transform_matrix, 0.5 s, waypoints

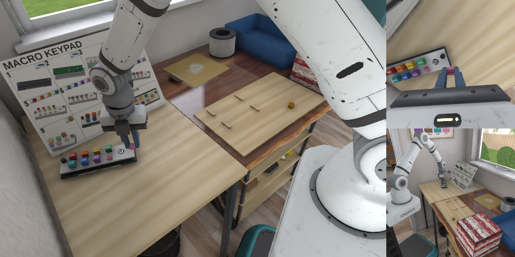R 597 55 72, 1 0 -100, -84 -54 -1, 17. Base. Camera 202 366 577, 37 -61 -70, -87 -49 -4
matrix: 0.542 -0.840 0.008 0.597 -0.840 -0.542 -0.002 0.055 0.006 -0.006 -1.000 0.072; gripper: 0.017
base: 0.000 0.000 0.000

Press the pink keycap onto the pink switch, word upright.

matrix: 0.707 -0.707 0.007 0.653 -0.707 -0.707 0.004 0.098 0.003 -0.008 -1.000 0.066; gripper: 0.000
base: -0.001 0.000 0.000
